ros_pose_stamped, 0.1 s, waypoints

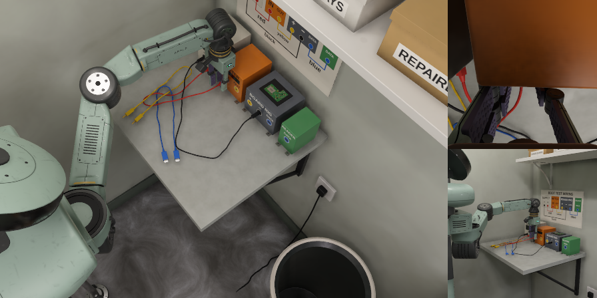R 800 229 59, 1 0 -100, 5 -100 0, 28. Base. Camera 235 -485 1196, 32 39 -86, 80 -60 3
pose: {position: {x: 0.7997, y: 0.2294, z: 0.0594}, orientation: {x: 1.000, y: 0.025, z: 0.006, w: 0.002}}
gripper: {position: 0.0282}
base: {forward: 0.0000, left: 0.0000, turn_left: 0.000}

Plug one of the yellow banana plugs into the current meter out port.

pose: {position: {x: 0.7891, y: 0.2297, z: 0.0844}, orientation: {x: 1.000, y: 0.020, z: 0.007, w: -0.001}}
base: {forward: 0.0000, left: 0.0001, turn_left: 0.000}
